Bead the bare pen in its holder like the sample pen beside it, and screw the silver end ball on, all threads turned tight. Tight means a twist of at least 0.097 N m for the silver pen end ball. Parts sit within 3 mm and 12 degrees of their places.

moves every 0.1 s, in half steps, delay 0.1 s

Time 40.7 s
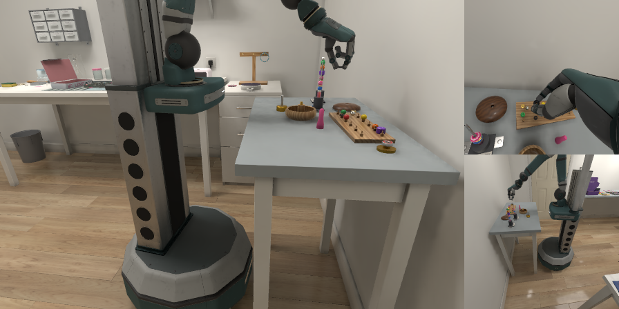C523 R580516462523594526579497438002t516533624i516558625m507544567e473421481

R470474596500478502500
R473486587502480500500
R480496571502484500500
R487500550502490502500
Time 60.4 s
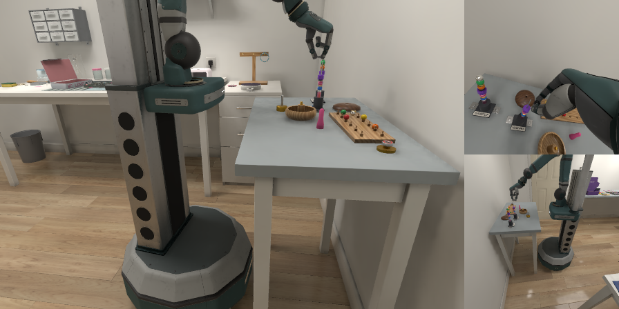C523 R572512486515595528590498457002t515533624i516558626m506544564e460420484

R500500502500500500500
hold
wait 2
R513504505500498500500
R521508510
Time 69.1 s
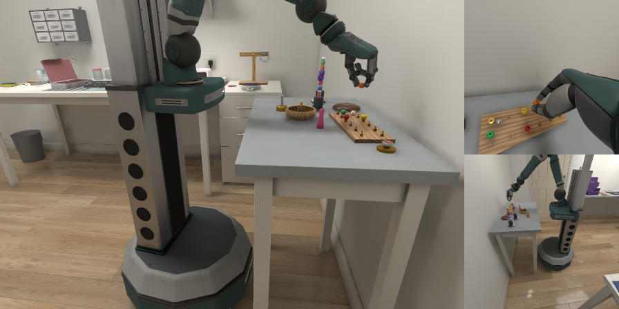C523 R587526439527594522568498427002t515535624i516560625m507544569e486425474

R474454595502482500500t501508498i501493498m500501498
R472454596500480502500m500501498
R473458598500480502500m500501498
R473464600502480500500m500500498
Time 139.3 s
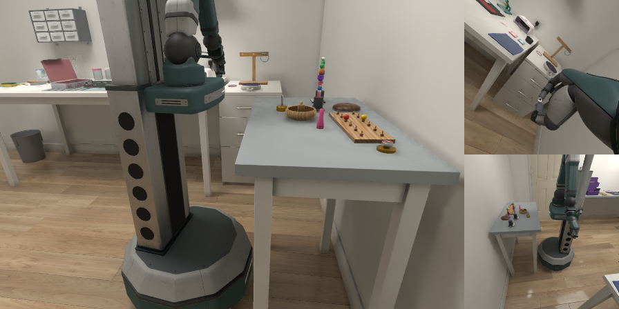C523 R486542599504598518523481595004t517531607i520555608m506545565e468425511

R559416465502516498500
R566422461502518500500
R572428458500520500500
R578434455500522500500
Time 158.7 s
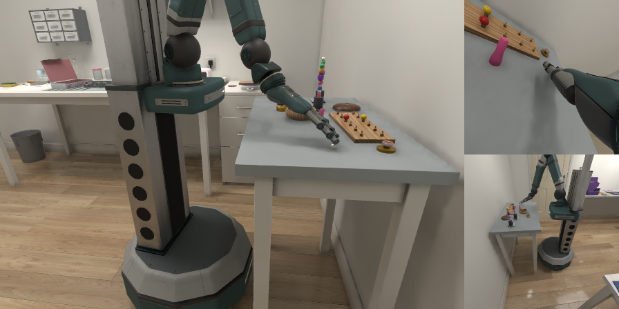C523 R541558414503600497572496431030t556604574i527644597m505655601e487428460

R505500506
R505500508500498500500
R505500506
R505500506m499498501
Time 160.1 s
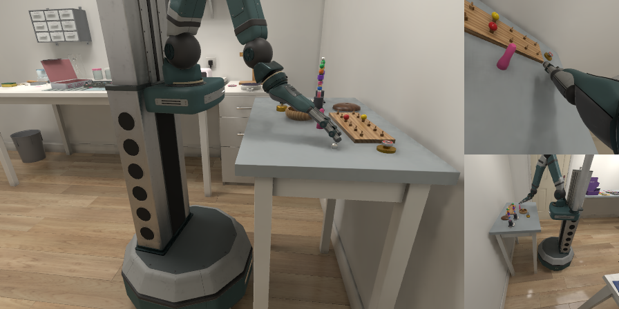C523 R543558416503600497574496433029t556604574i527644597m504653602e488428461

R488466497500502500500
R479454496502506500500
R479458496
R487470495500502500500
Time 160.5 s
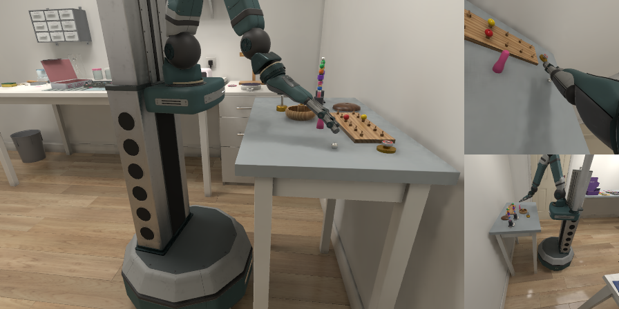C523 R541551415503600498573496431029t556604574i527644597m504653602e481425466

R494486497
hold
hold
hold
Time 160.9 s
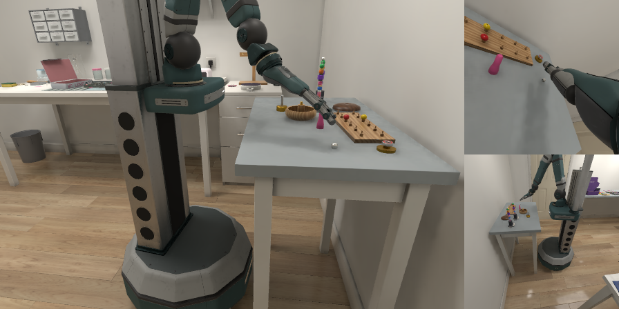C523 R539547415503600497572496431029t556604574i527644597m504653602e478423469

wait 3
Rt503498501i499498502m500499501
Rt517483510i496490510m500478516
Rt522454529i492477520m499431522
Rt502426543i490469522m501400490
Rt460410541i492476515m502419460
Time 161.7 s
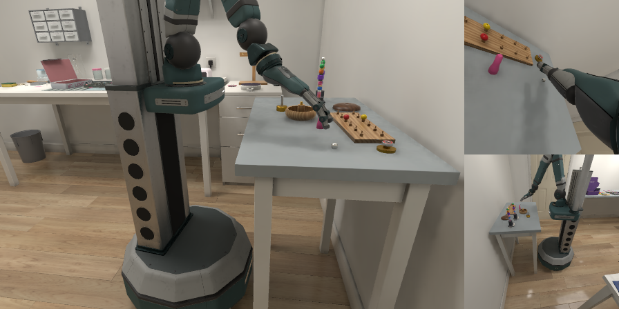C523 R539547415503600497572496431026t571589584i523634607m504626620e478423469

Rt445426524i496482509m502459452
Rt457456506m501490473
Rt478478497i500495502
Rt489491497
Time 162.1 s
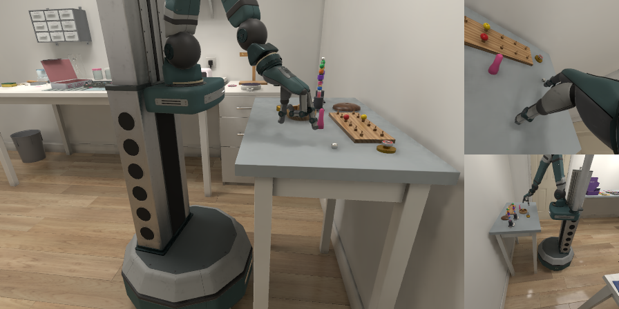C523 R539547415503600497572496431063t527497626i515606623m506544577e478423469

R506500495t493511500i500490501
R514502484t496515499i500487501
R527506471502500502500t498515496i500487499
R538508460t499511489i500489490
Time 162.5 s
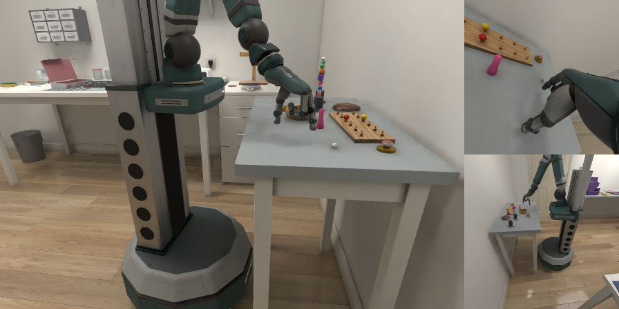C523 R540547414503600497572496431054t516500624i515595626m506543575e479424468

R545510453502502502500t500512484i500487482
R547510449t501511487i501489485
R547510449500500502500t501513492i501490492
R545508453500500502500t501510497i501490498
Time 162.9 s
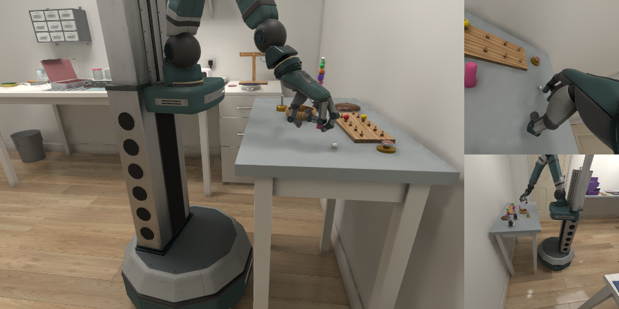C523 R549549404501600499571499430030t516515609i516578610m506543575e486428460

R538506462t500505499i500494500
R525506473i501495500
R512504485500500500500t500499500
R505500493
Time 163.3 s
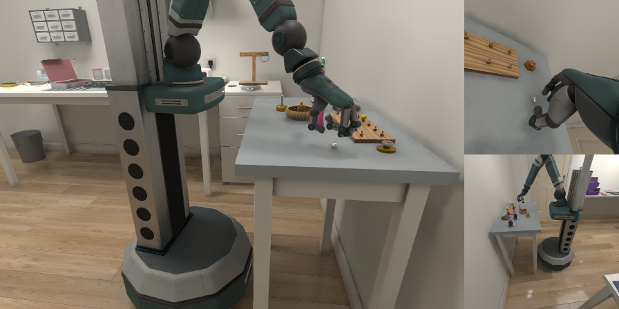C523 R557551396500600500571500430017t517524607i517569608m506543575e492432454

Rt501503500
Rt500501499i500498499m500500499
Rt500502499i500496499m500500497
Ri500499500m501500500
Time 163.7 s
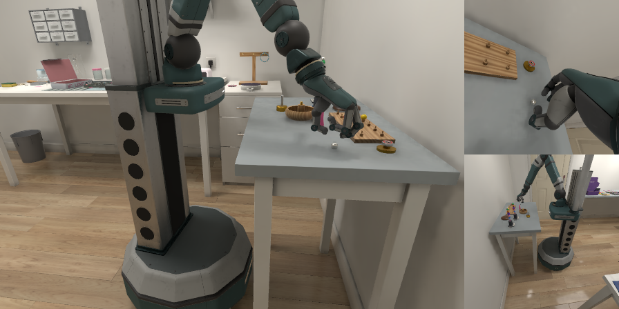C523 R558551395500600500571500430015t517525606i517567608m506543574e493432454

Rt500502499i500498499m500500499
Rt500501500i500502500m500500502
Rt500501501
hold
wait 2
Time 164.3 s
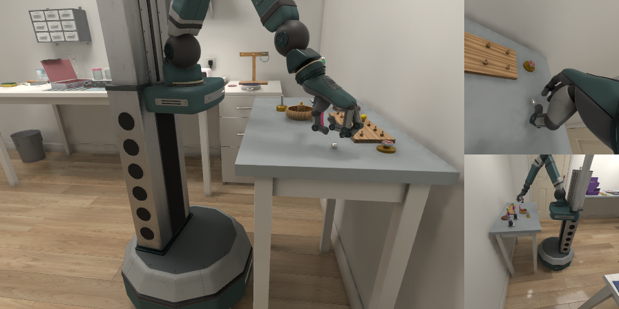C523 R558551395500600500571500430013t517527607i518567607m506543575e493432454

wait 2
R504510498
R506520497
R508528497
R506528497
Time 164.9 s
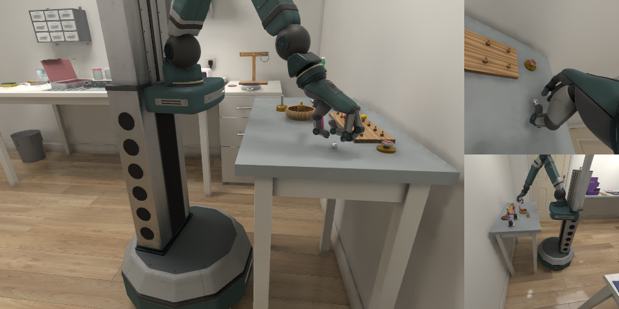C523 R558554395500600500571500430013t517527607i518567607m506543575e494433452

R504524498
R500516500
R500508500
hold
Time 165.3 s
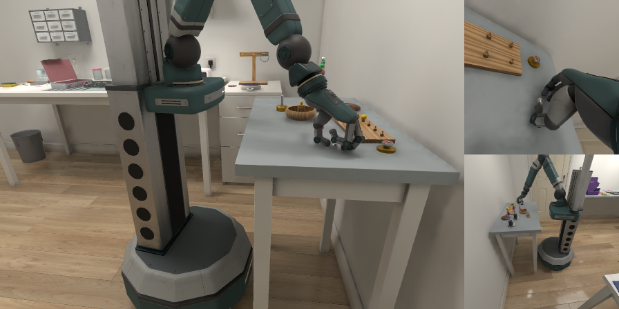C523 R559558394500600500572500430013t517527607i518567607m506543575e497436450

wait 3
Rt500505500i500495501
hold
Rt501504500
Rt501502500i501494500
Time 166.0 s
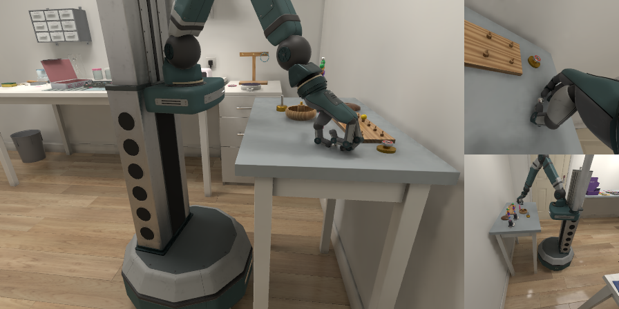C523 R559559394500600500572500430008t517530607i518564608m506543575e497436450

Ri501494500
Rt500498500i501494499
Ri500499499
Rt500501498i500498498m500500498
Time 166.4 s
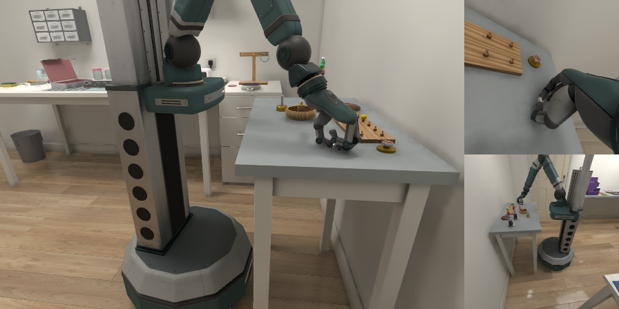C523 R559558394500600500572500430004t518532607i518558609m506543575e497436450

Rt500503498m500500497
Rt500503499i500497499m500500497
Rm500500497
Rm500500497
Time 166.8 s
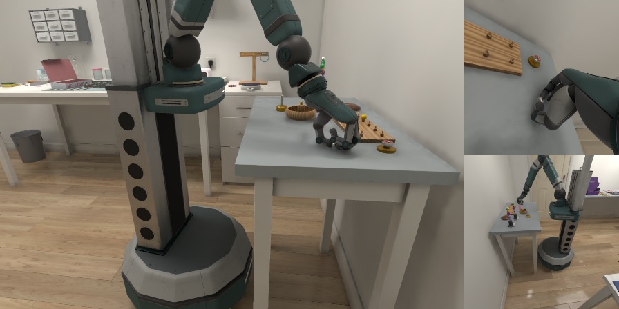C523 R559559394500600500572500430003t518532606i518558607m506543572e497436450

Ri501497499m500500497
R500496500t500502499m500500497
R500492500
R500484500
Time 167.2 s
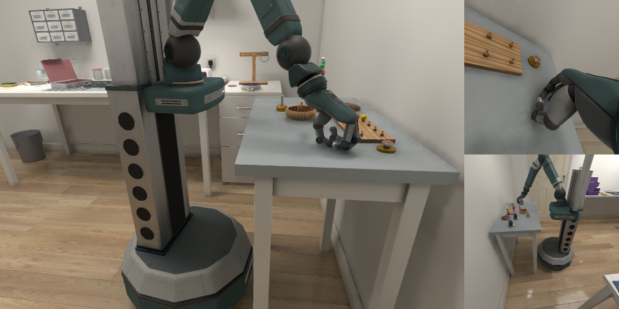C523 R559558394500600500572500430002t518533606i519557608m506543568e497436450

R500476500
R501460508500498500500
R502440522500496500500
R507424542500492500500
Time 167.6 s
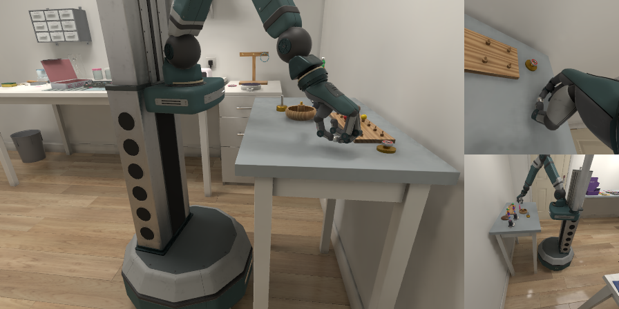C523 R559553395500600500572500430002t518533606i519558608m506543567e494434453

R511420561500488500500t500501499m500501499
R515426579500486500500
R516440593502482500500
R517454601502480502500
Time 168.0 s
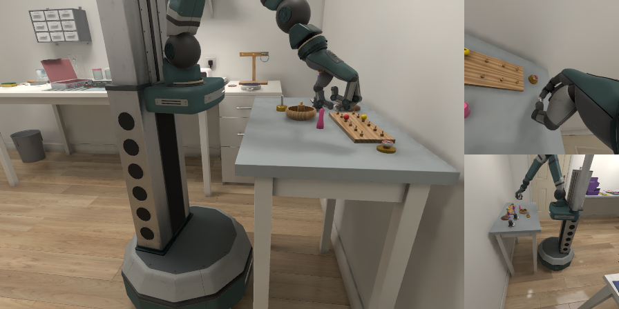C523 R561537407500600499577499436002t518533606i519558608m506544567e485426465

R520462606500478500500
R522464608500476500500
R520464610502474502500
R520464610502474502500
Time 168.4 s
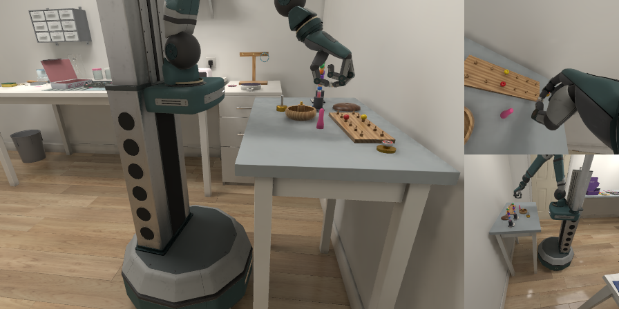C523 R564528428500600499586499450002t518533606i519558608m506544566e477422475

R520464612502474500500
R520464612502474500500
R522466612502472500500
R522470612502472500500
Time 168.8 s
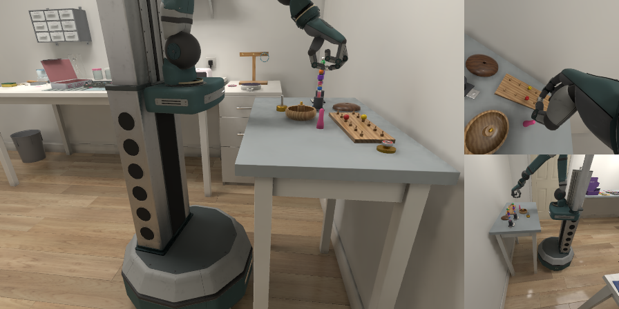C523 R568520450500600499594500467002t518533606i519558608m506544566e469421482

R521474616502472500500
R520482610502474500500
R517492599502476500500
R515498577502482500500
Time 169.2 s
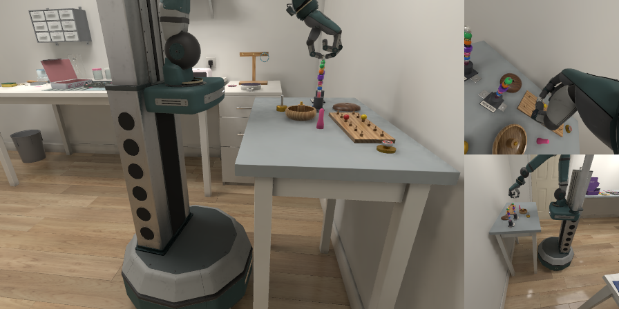C523 R572514472500600499599500486002t518533606i519558608m506544566e466420484

R510500553502488500500
R506502534502492500500
hold
hold
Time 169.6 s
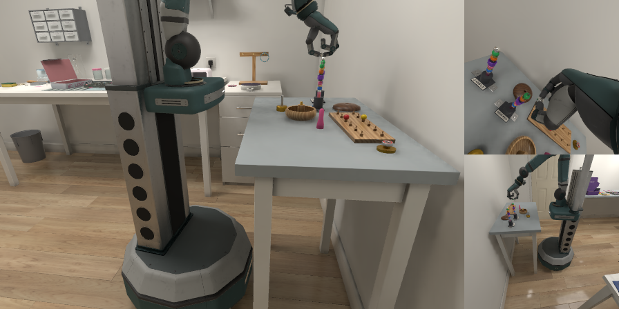C523 R574514483500600500600500496002t518533606i519558608m506544566e467420484

hold
hold
hold
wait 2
R505502506500498500500
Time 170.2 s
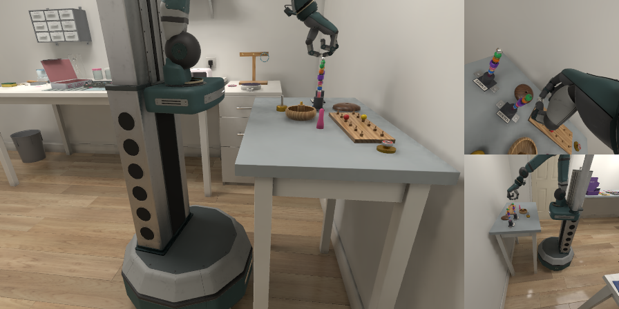C523 R574514484500600500600500496002t518533606i519558608m506544566e467420484

R509504511
R512508517500496500500
R512512517500496500500
R509512511i500496498
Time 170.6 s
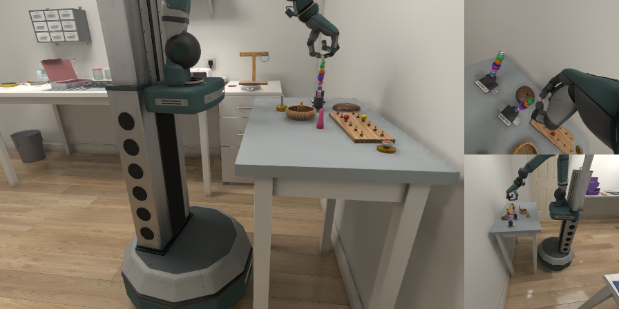C523 R576516487500600500600500499002t518533606i519558608m506544566e469421484

R505508506
R500504502
hold
Rt501500500
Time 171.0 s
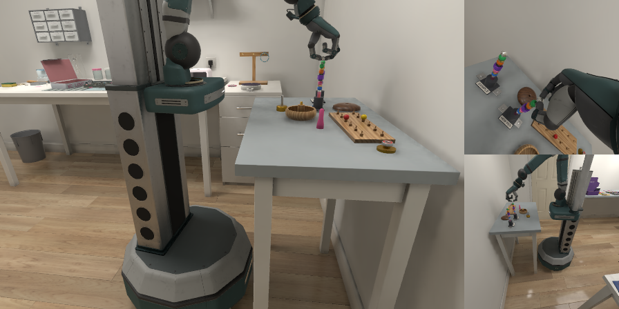C523 R577517488500600500600500499002t518533606i518557608m506544566e471421484

hold
hold
R500502500
hold
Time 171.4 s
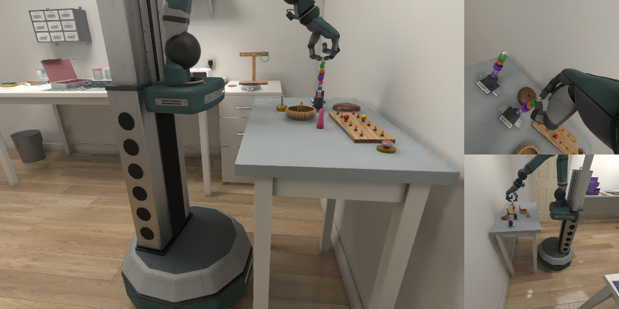C523 R577517488500600500600500499003t519532607i518557608m506544566e471421484

R500504500
R500504500
hold
hold
